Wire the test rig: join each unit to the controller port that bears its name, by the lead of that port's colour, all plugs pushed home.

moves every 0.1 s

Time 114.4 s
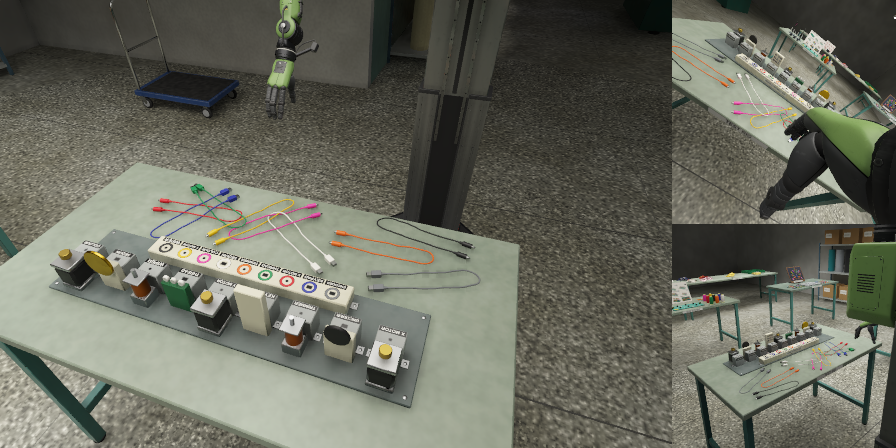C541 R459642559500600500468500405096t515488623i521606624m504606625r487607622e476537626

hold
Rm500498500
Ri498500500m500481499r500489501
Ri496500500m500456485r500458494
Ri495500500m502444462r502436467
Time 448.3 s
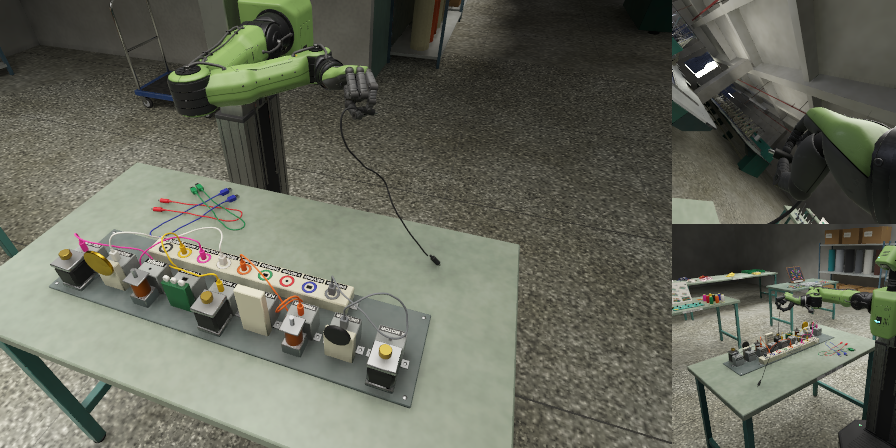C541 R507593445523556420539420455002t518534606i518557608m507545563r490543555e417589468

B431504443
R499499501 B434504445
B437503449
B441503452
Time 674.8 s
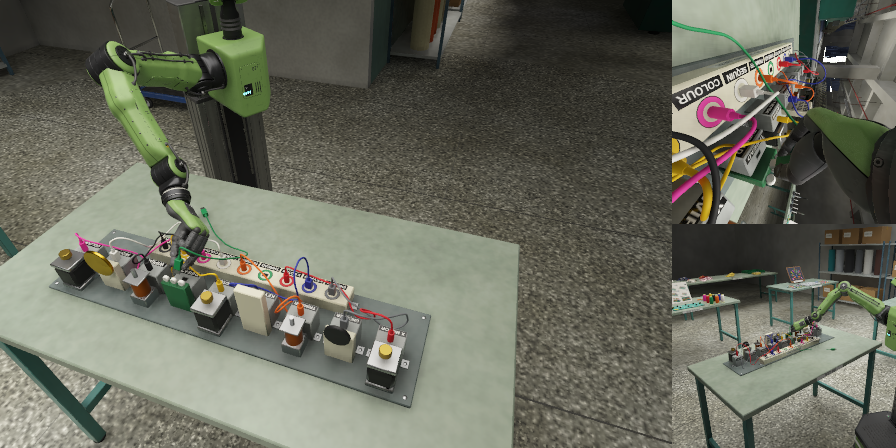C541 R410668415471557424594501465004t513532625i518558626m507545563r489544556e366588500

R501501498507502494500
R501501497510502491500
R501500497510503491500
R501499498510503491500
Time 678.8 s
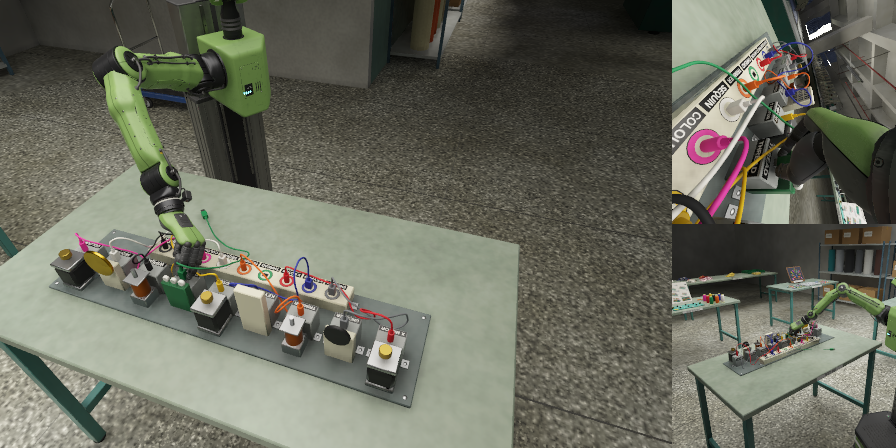C541 R411675414480583448585489449003t512534624i517558626m507545564r490543557e370590498

R497502496501500502500t503494500i498508500m499499509r500499506
R498498497501499502500t503493500i498508500r500499507
R499491499501497501500r500499506
R499485500500494500500i499501500r500499506
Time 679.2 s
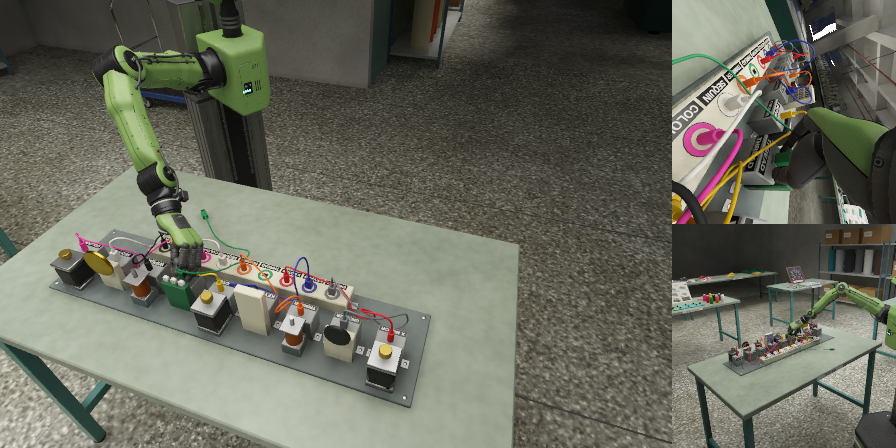C541 R410673413479584449587492451013t516527624i515567625m506543574r490541566e370589497

R499484500501493500500t499500500
R500486499501493501500t499501500r500500499
R501490500i500499500r500500497
hold
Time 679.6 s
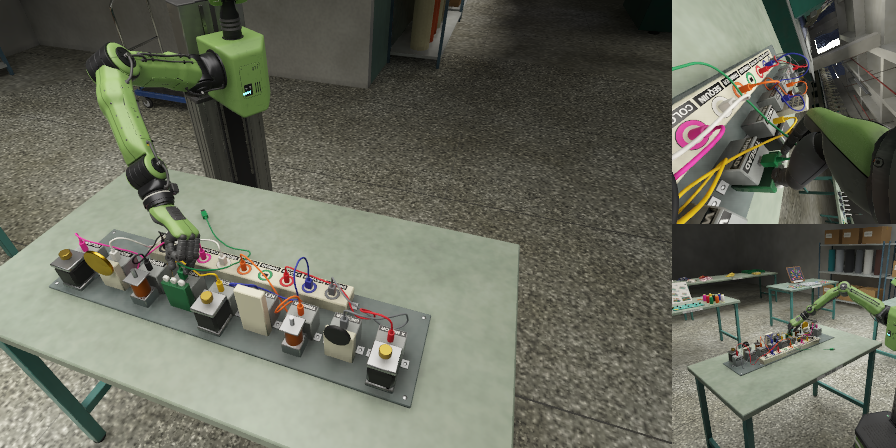C541 R410668413484584448591492459013t515527624i515567626m506543574r490540568e366588499

hold
hold
Rt500503500i500495500
R501499500t500510500i500494500
hold
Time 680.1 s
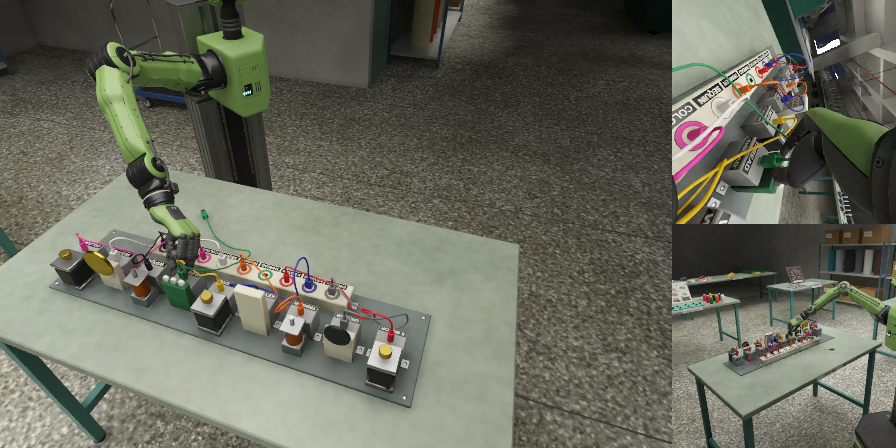C541 R410668413484584448591492459008t515530624i515563626m506543574r490540566e366588499

Rt500503500i501494500
R500500501t500501500i501497500
Rt500503499i501494498r500500499
R499500501t500502500i500498499
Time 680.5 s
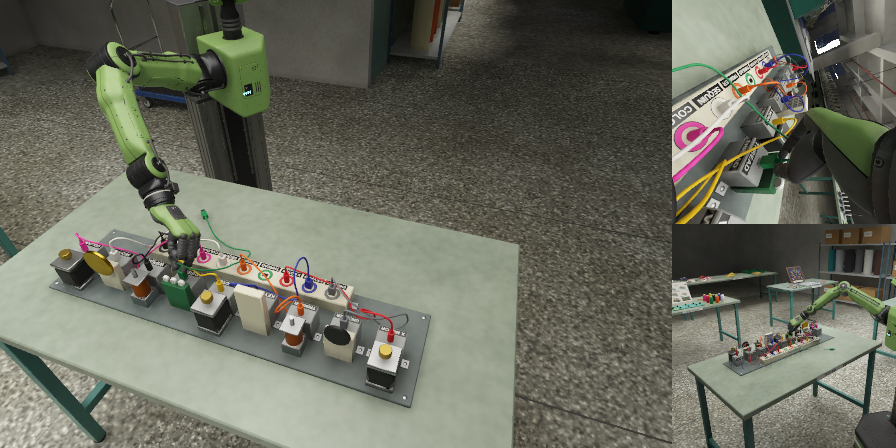C541 R410668413484584448591492459000t515535624i516557625m506543574r490540566e366588499

R499501501t500503499i500495499
R499503502t501508497i502490497m500500497r500501498
R499506503t501512496i502486495r500500497
R499507503501501501500t502513496i503486495m501500497
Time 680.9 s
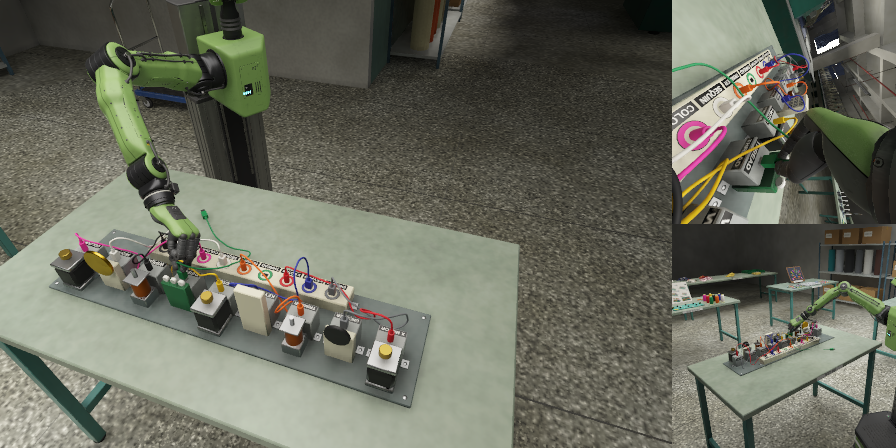C541 R410668413484584448591492459000t515538623i517555625m506544572r490541565e366588499

R499509502t502514495i503485494m501500497r500500497
R499511502501502501500m500500497r500500497
R498513503i502484493m500500497
R497515503502501501500m500500497r500500497
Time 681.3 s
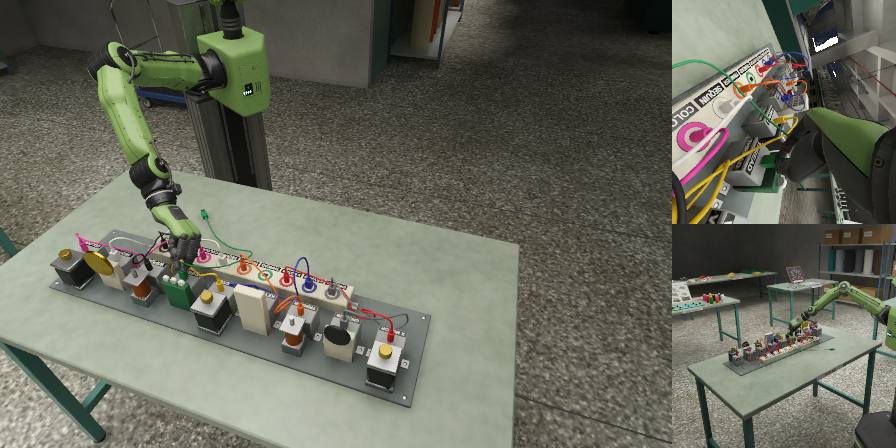C541 R410669413483583447590491457000t515539623i518555625m506544568r490540560e366588499

R497517503503501501500
R498517503503501501500m500500497r500501497
R497517504503501501500
R497518504
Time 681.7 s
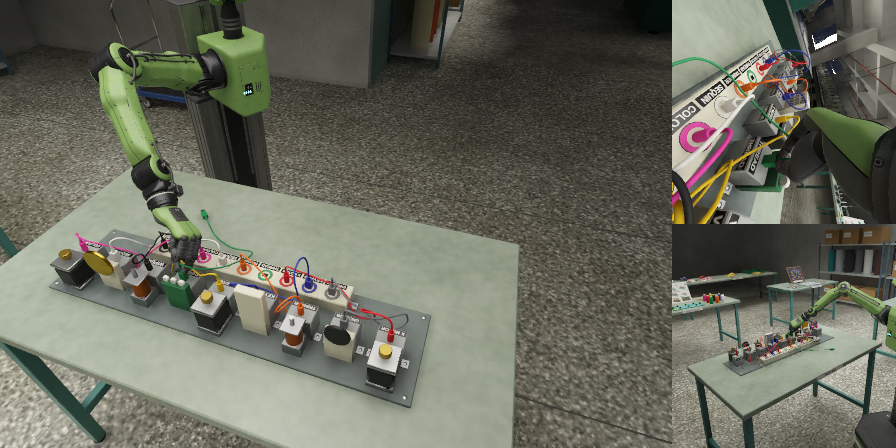C541 R410670413482583447589491455000t514540623i517556625m507544565r490541557e367589499

Rm500501498r500501499
hold
hold
R499510500502500501500t502510497i501485495
R500504497501501500500t502500499i500496498m500501503r500499504
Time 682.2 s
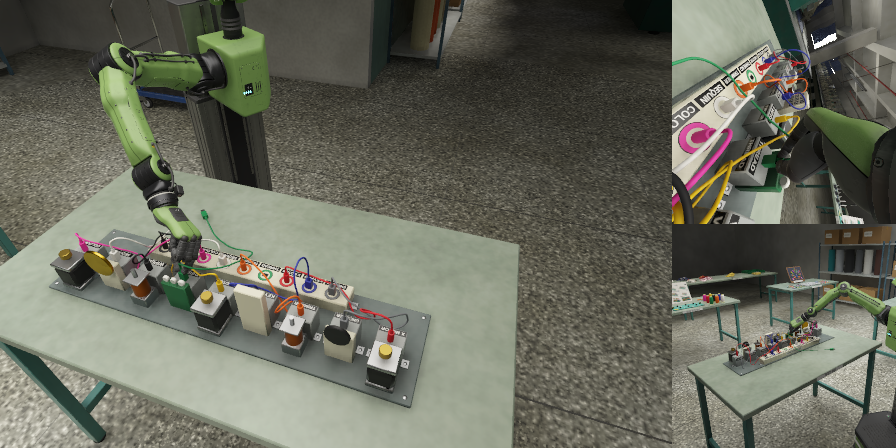C541 R410670413482583447589491455000t514539623i516555625m507545563r490542556e367589499

R501503498501500500500t501489501i498509500m500497506r500499505
R501501502501499501500t501486501i499514500m500499506r500499505
R502499508500497500500t501485502i498516501r500499506
R503494513499495499500i499509501m500500503r500499505
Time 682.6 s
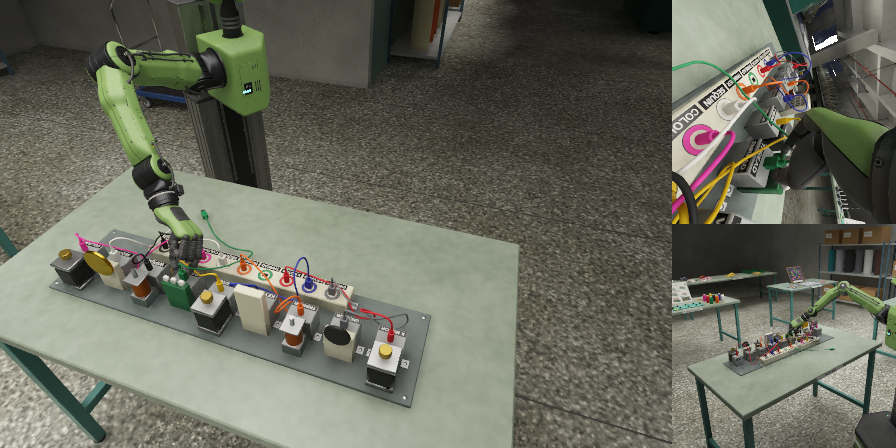C541 R411670415483583447590491457016t515525624i515569625m507543569r490540563e366587499

R504492516499493498500t500497500i500502500m500500502
R504491515499493498500t500501500i500499500m500500502
R503495509500495499500m500500502
Rm500500502
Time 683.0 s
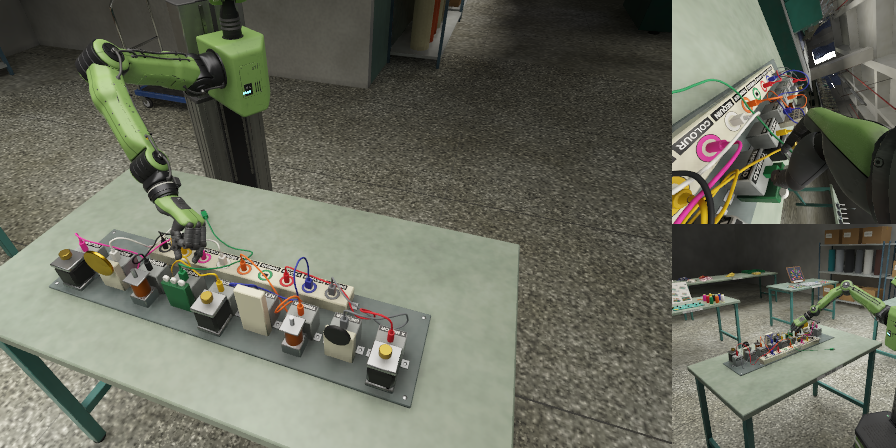C541 R412667420490583445593488465017t515524624i515570625m507543572r490540566e359587502

Rm500500502
Rm500501502
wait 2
R499500500
hold
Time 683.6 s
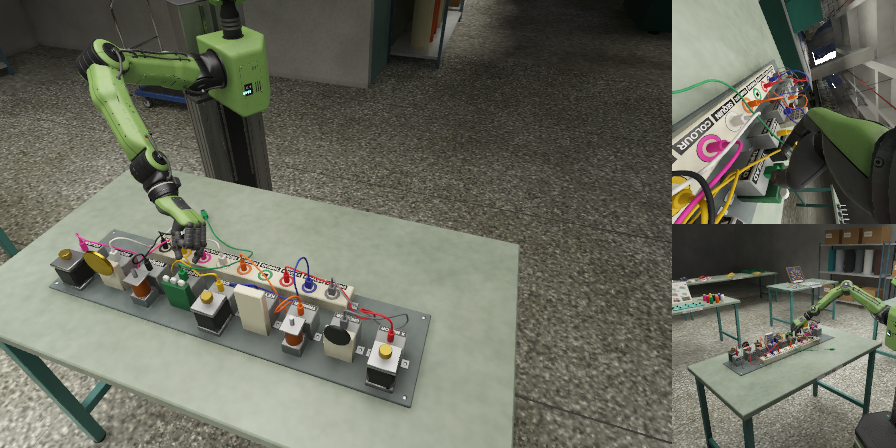C541 R412667420490583445593489465017t515524625i515570625m507544574r490540566e359587502

hold
hold
R499491508496499496500
R499483517492497492500
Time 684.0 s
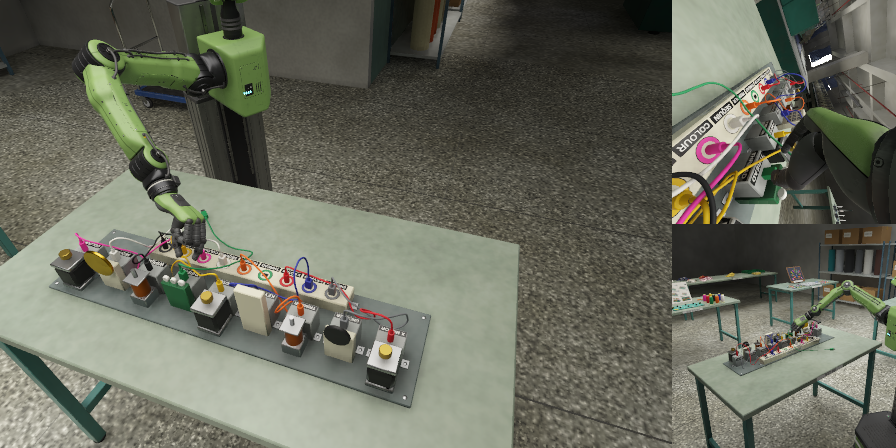C541 R412665422494581442593484467017t515524625i515570625m507544574r490540566e356588503

R506476524494491490500
R514473525498486490500
R517480521505484494500
R513488519510483498500
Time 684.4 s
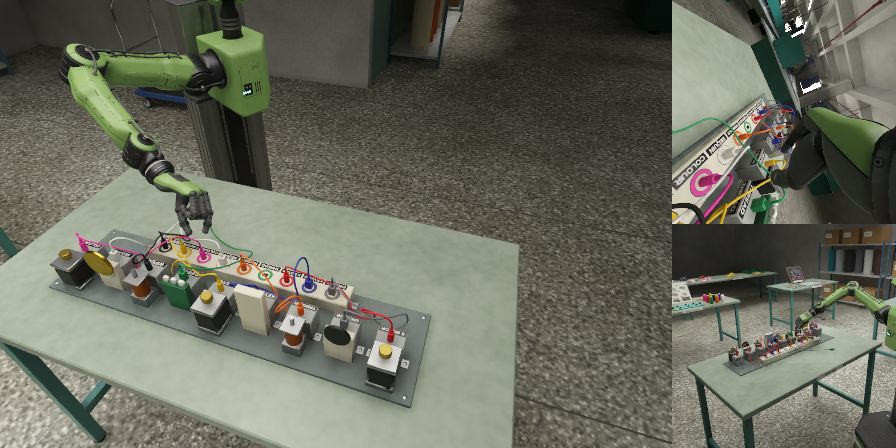C541 R418655431515581444595473486017t515524625i515569625m507544574r490540566e343591508

R508494519512483501500
R504498522514483503500
R501502526515483505500
R499506529517483507500
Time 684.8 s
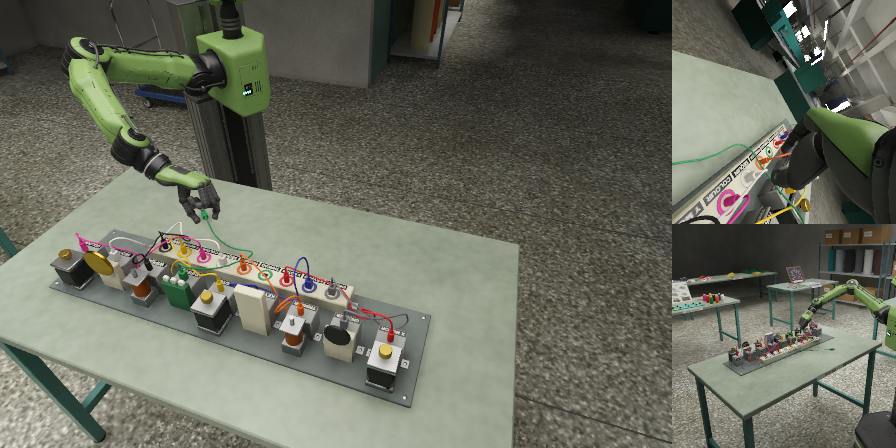C541 R420655442522592467598479505017t515524625i515569625m507544574r490540566e346588508

R496511531518483509500
R492515533519483510500
R489520534520484511500
R487524535521486513500
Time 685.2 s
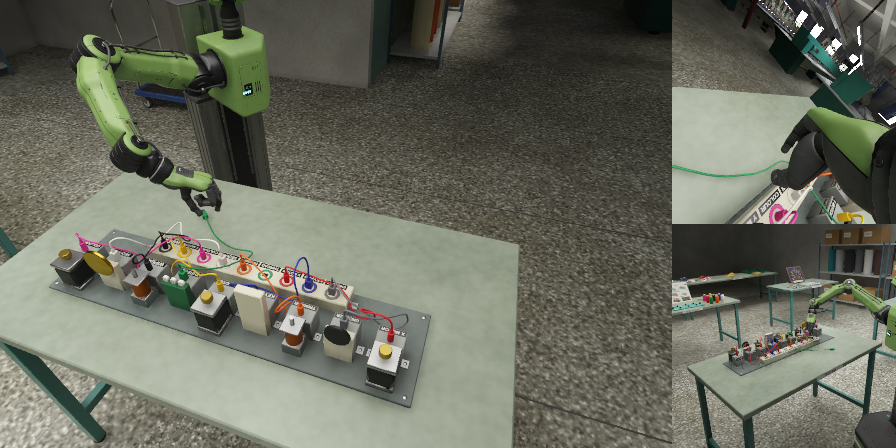C541 R416663458511599499596490525017t515524625i515569625m507544574r490540566e354586505

R486527535521487514500
R485528534521487514500
R483529534521488514500
R482528533521489514500
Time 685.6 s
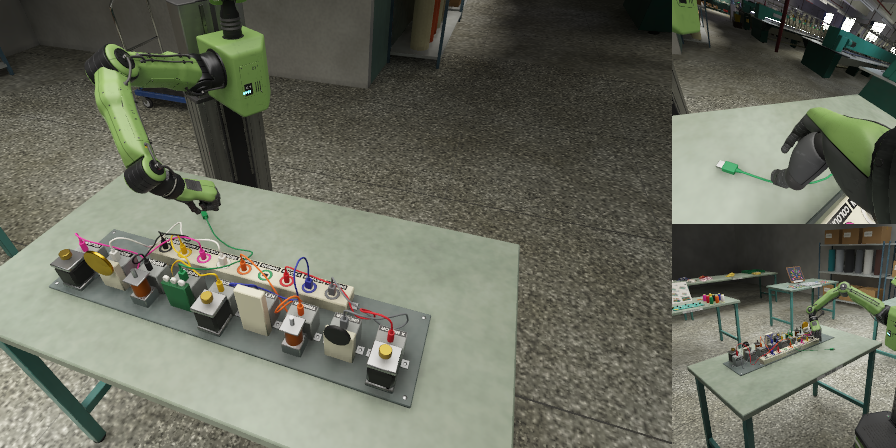C541 R409674472491596526592498539017t515524625i515569625m507544574r490540566e365589499

R484524529518491512500
R488519522514494509500
R493510512507497505500
R498503504502499502500
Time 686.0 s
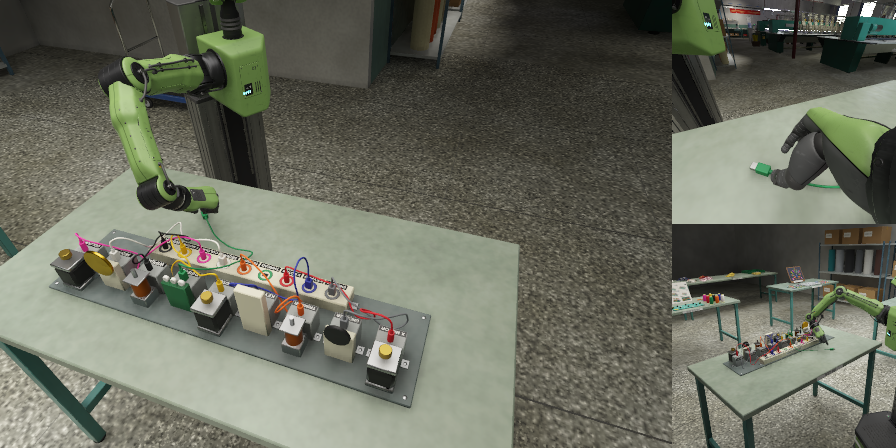C541 R403682482475586544588501548017t515524625i515569625m507544574r490540566e373595495

hold
hold
R496511508502500500500
R493521515503500500500
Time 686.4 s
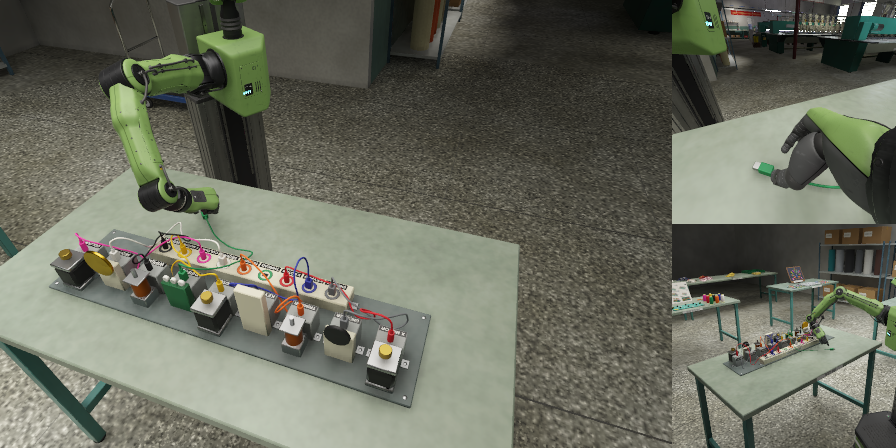C541 R403683484474586545588501548017t515524625i515569625m507544574r490540566e373595495

R492522515503500500500
R494516511502500501500
R497513507500500500500
R499511503498500499500
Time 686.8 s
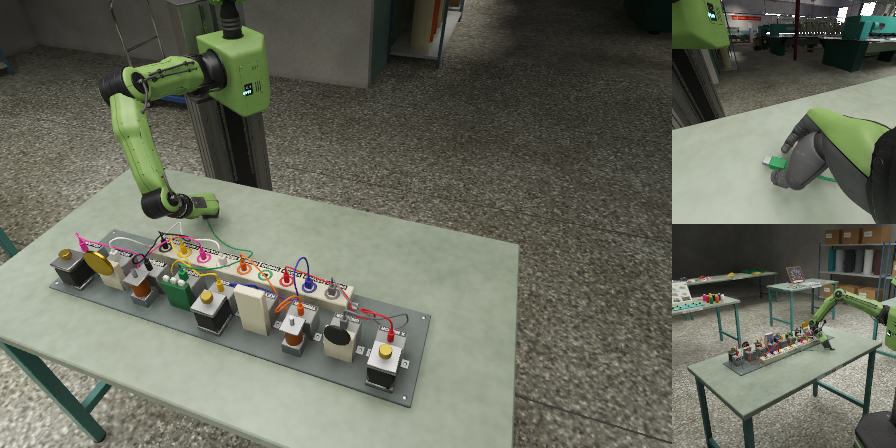C541 R400692489475584547588500548017t515524625i515569625m507544574r490540566e371599494

R499508501498500499500
R500505500498500499500
R500503500
hold
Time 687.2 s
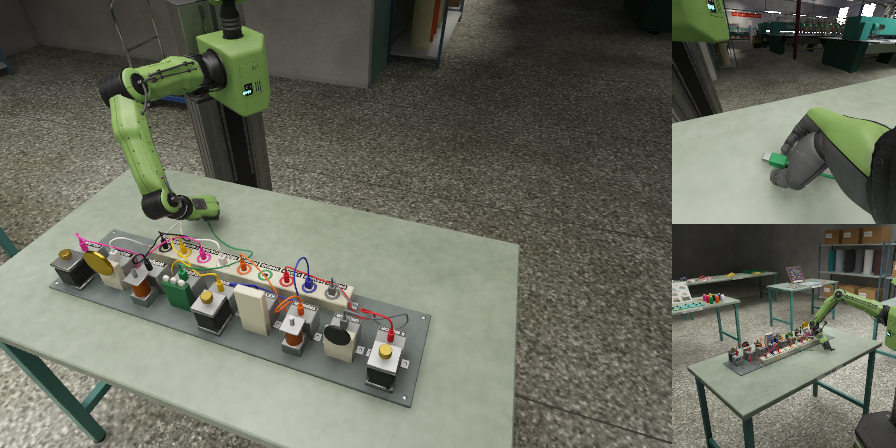C541 R400694489475586545588500548017t516524625i515569625m507544574r490540566e371600494

hold
Rt499505500i500495500
R500501501
Rt499506500
Rt498506500i500495500
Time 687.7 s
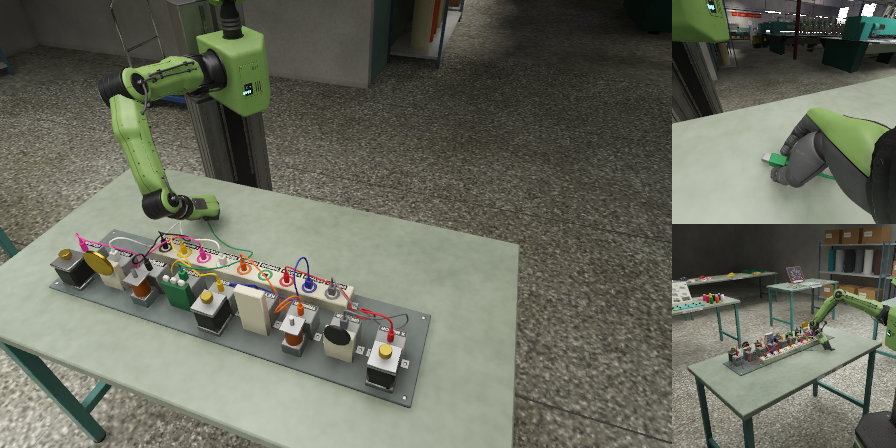C541 R400694489475586545588500548012t517528625i515565625m507544574r490540566e371600494

Ri500495500
Rt498506499i500495500
Rt498507499i500494500
Ri501495500
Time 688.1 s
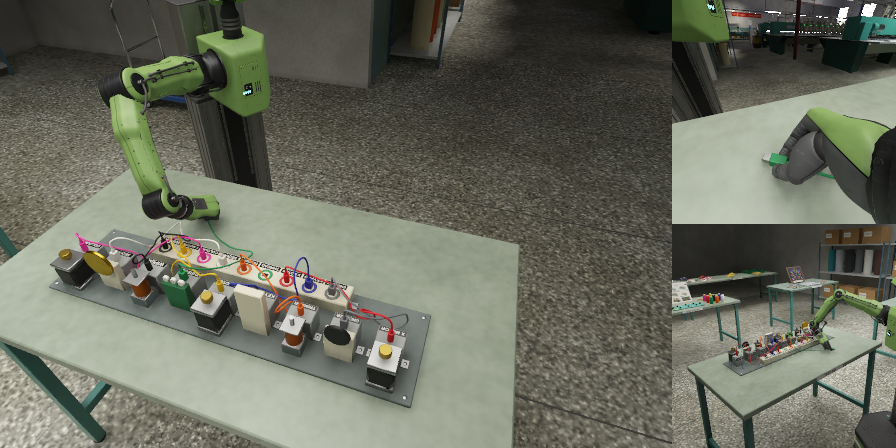C541 R400694489475586545588500548005t516533625i515561626m507544574r490540566e371600494

Rt499503499i501496499
Rt500510497i502489496m500500498r500500498
Rt501517494i503482493m500500497r500500497
Rt501520493i503481492
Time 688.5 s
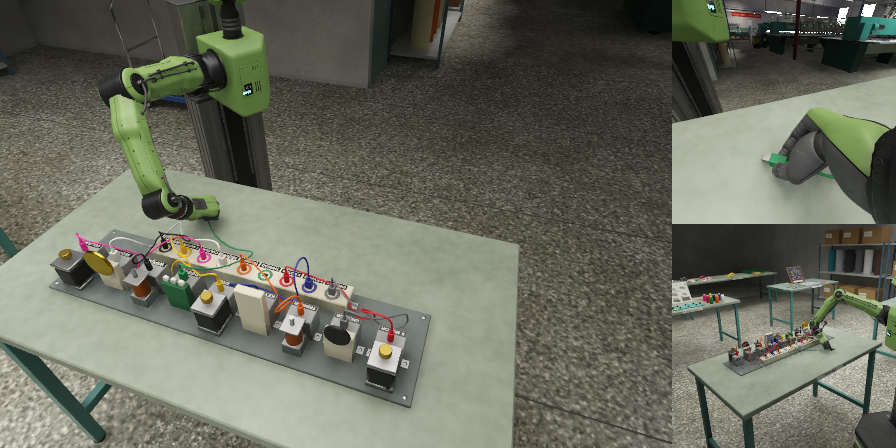C541 R400694489475586545588500548003t516533624i516559625m507544572r490540564e371600494

Rt501521492i503480492m500500497r500500497
Rm500500497r500500497
Rm500500497
Rt501520493m500500497r500500497
hold
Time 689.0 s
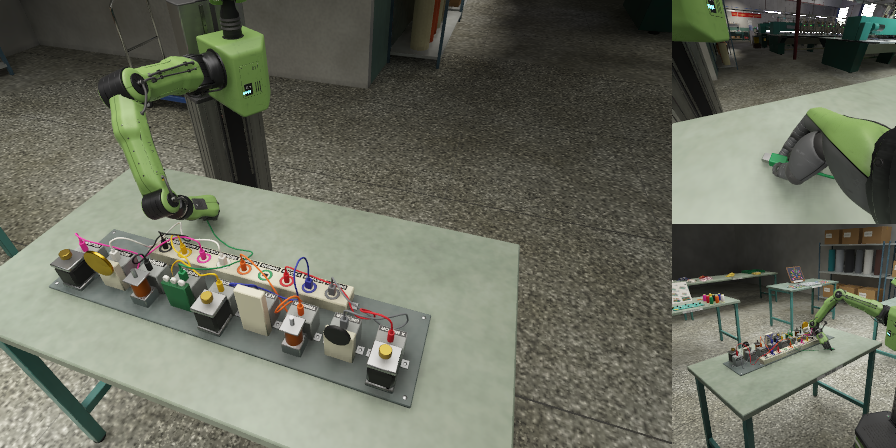C541 R400694489475586545588500548003t517534624i516559625m507544569r490540561e371600494

R499493500502500500500m500500497r500501497
R499478500505500499500
R507464495503504497500t501514495i503486495m500500497r500501498
R519457488495510495500t500509497i501491497m500500497r500501498
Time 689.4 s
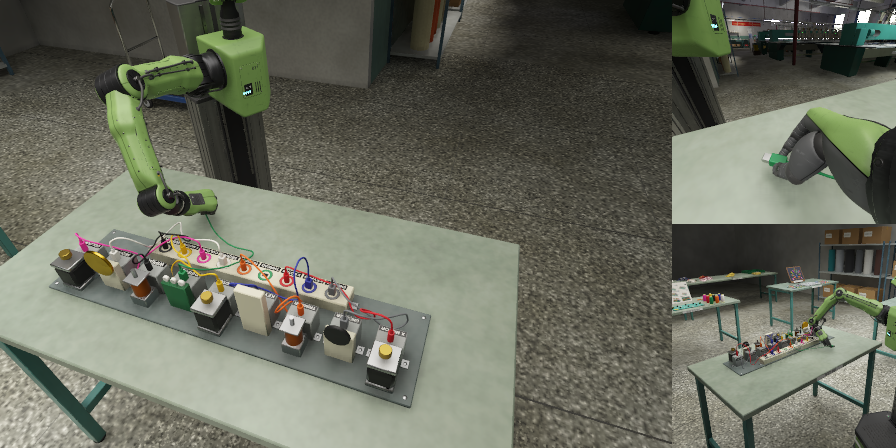C541 R401685488478584549589496546003t516534624i516559625m507544565r490541557e368597495

R528461483488515494500
R532472481484518492500m500501498r499501499
R531484481482519491500t501512497i502489497r499502500
R528493483482518490500t501514496i502487496
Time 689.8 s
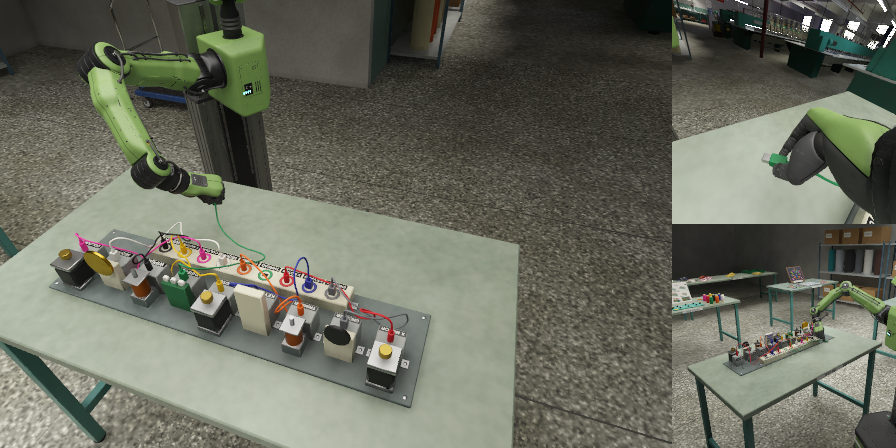C541 R415673479499595532597493524004t516533624i516559625m507545563r490542556e358588501

R523499486484515490500t501516495i502485495r500501500
R518501489487511491500t502518494i503483493
R512500493492507494500t502519493i504481492
R505500497496503497500t501513496i502487495
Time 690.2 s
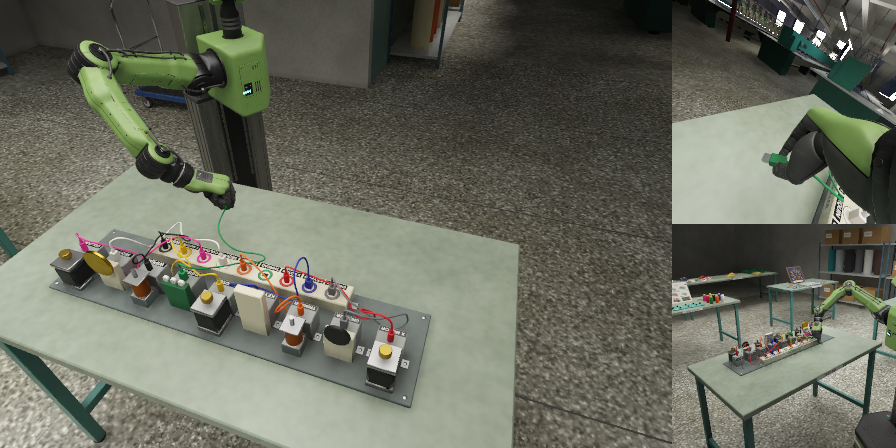C541 R423673474514598513598485509004t517534624i516559625m507545562r490543556e351589504

Rt501509497i501491497
hold
hold
B503500502
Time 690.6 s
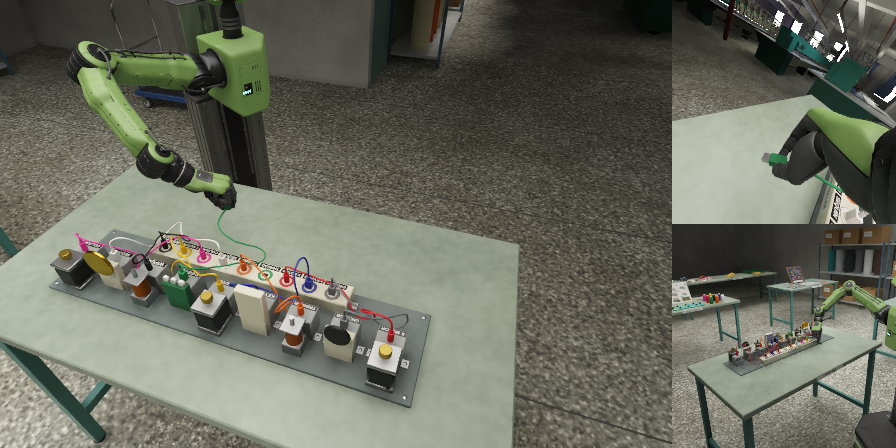C541 R424673474515598512598484508004t517533624i516559625m507545562r490543556e350589505

B514500510
B530501521
R504502498 B544501530
B551502534
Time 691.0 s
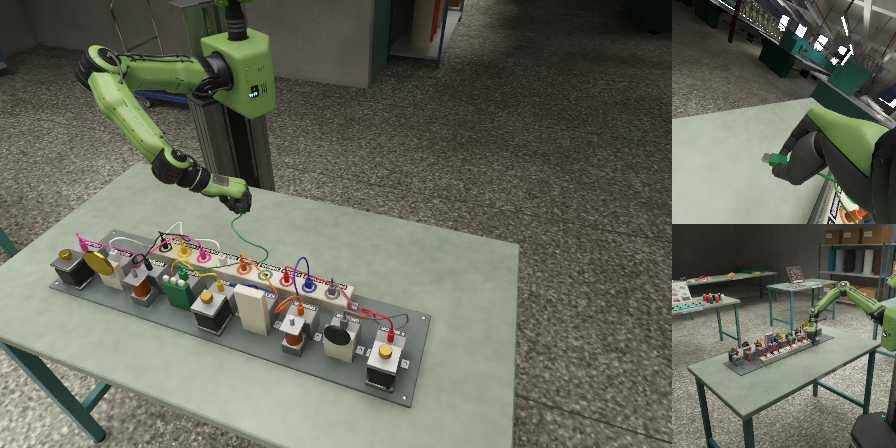C541 R439673467515598512598484514004t517533624i516559625m507545562r490543556e364589493

B550502534
B543501529
B530501518
B514500509
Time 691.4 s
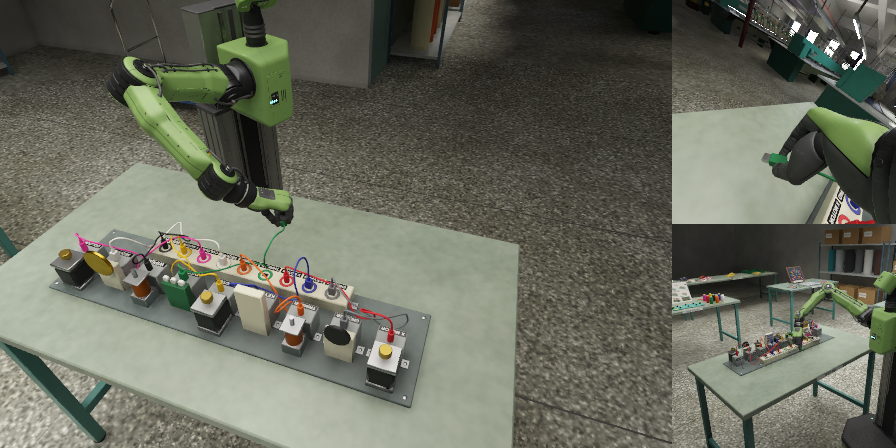C541 R465673456513598514596484522004t517533624i516559625m507545562r490543556e388589476

hold
R497498502
hold
hold
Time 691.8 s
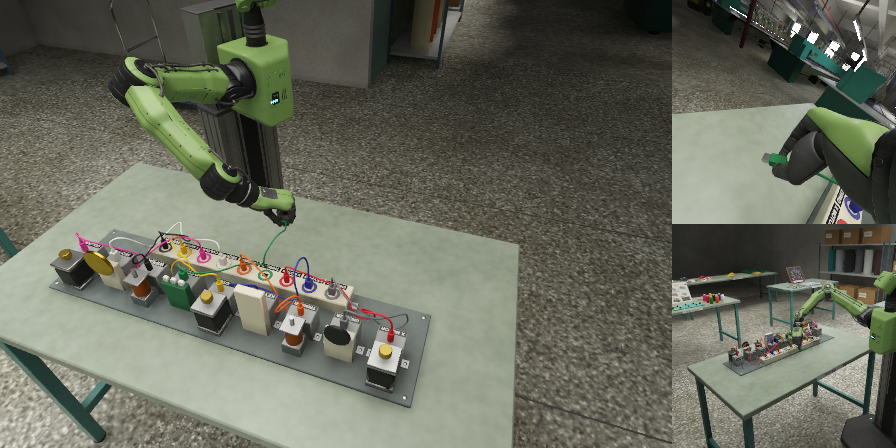C541 R465673456513598514596484522004t517533624i516559625m507545562r490543556e388589476

hold
hold
hold
R505500497496503496500
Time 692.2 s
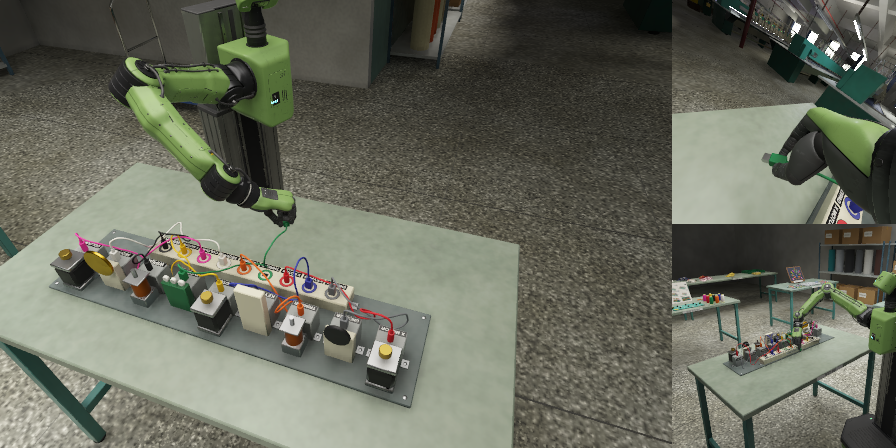C541 R465673456513598514596484522004t517533624i516559625m507545562r490543556e388589476

R510501493491507493500
R513501491487510491500
R513500491484511490500
R512500491483512491500
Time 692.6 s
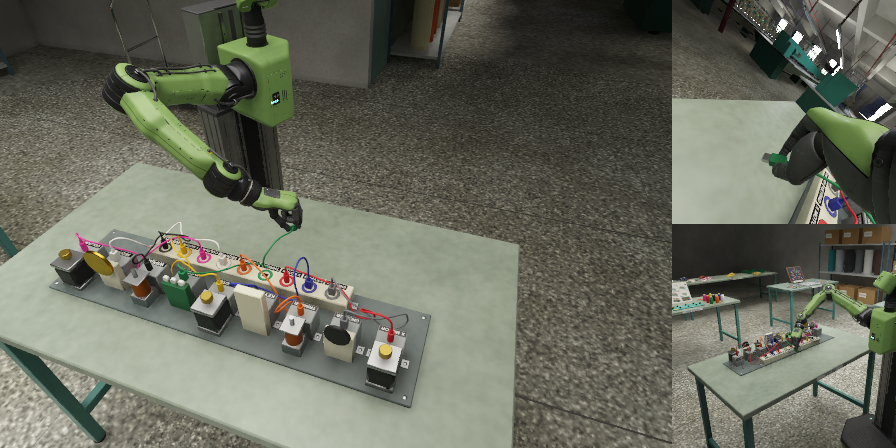C541 R471673452526596493596475513004t517533624i516559625m507545562r490543556e382593477

R510499491484513493500
R507498492484513495500
R504495493484513496500
R500493494484513498500
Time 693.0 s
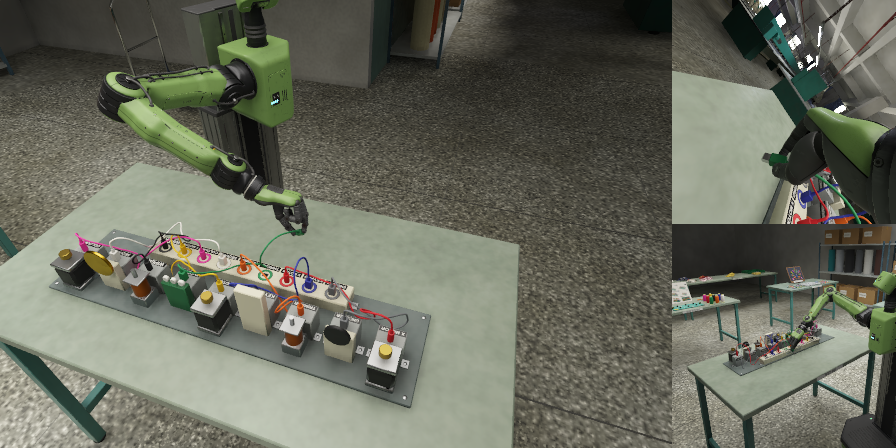C541 R474672447530589465595469502004t517533624i516559625m507545562r490543556e377598478

R497492495484513500500
R493490494484514502500
R489489492483514504500
R484489488482515506500
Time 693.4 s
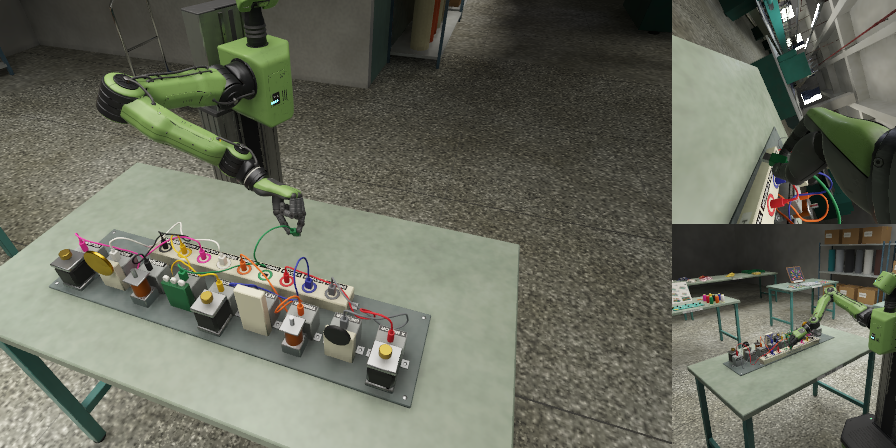C541 R471667443518578440595470490004t517533624i516559625m507545562r490543556e376597478

R480491482481515509500
R477500472482513515500t501511498i502490497
R477510464484510520500t501513497i502488496
R482518464488506519500t501515496i502486495
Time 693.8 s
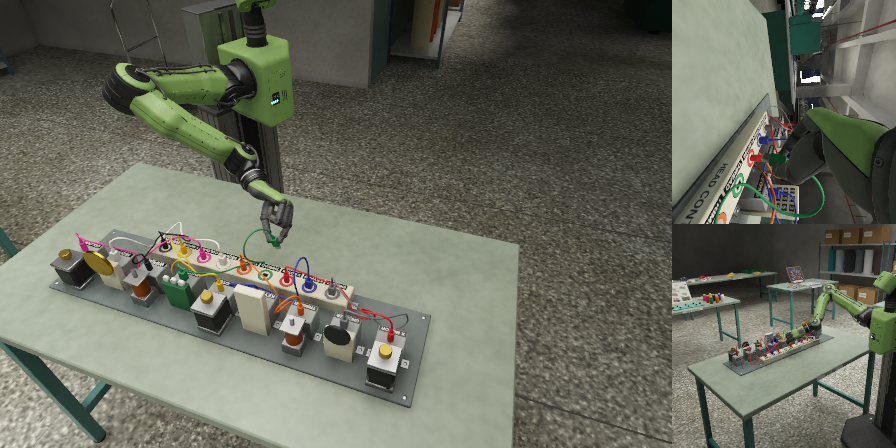C541 R462666433494562422596482479004t517533625i516559626m507545562r490543556e385592476

R488520470493502516500t501516494i502483494
R494513483497500510500t502518493i503482493
R498505495t502520493i504480492
Rt501516494i503482493
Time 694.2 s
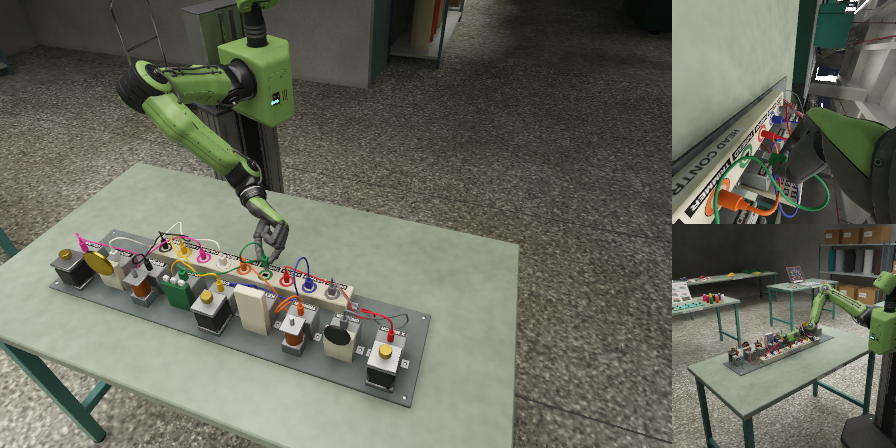C541 R457672423481552417597499477003t517534624i516559626m507545562r490543556e393590474

Rt500510497i501488496
Rt500508498i500490497
hold
R500500501500501500500
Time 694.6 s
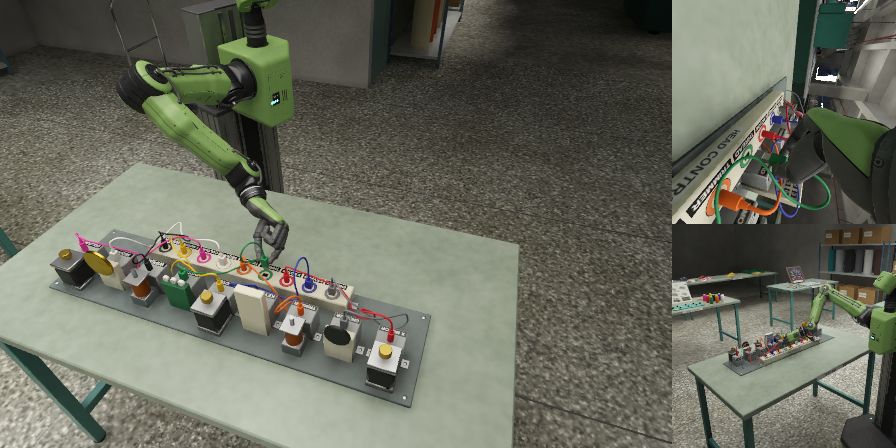C541 R456672423481552417597499477004t517533625i516559626m507545562r490543556e393590474

R498504501499503500500
R496508502498505500500
R497510502499505500500t499511497
R499510501
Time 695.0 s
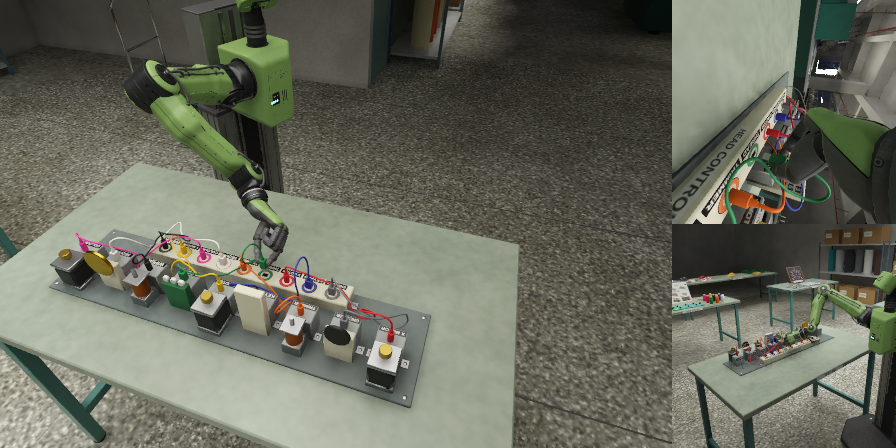C541 R455674423476551417596499472004t517533625i516559626m507545562r490543556e399590473

R500508500500501501500
R500505500
hold
hold
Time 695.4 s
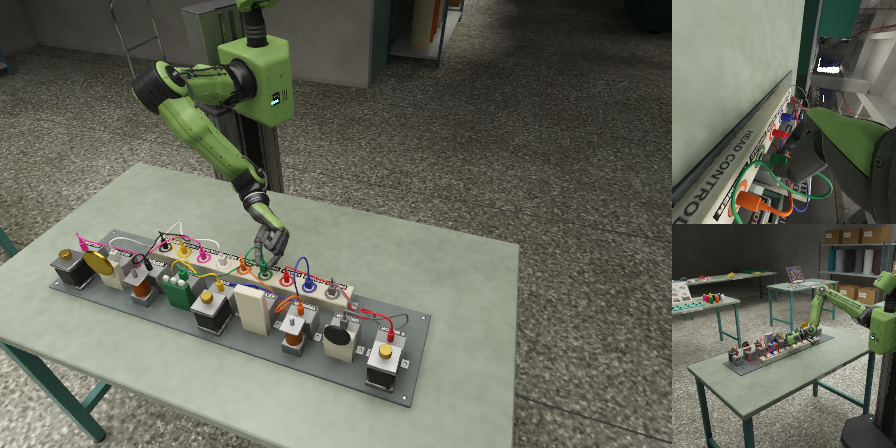C541 R455677423475550417596500471004t516534625i516560626m507545562r490543556e402590472

hold
hold
R500500500502502497500
R499500500503503495500
R499500500502502496500
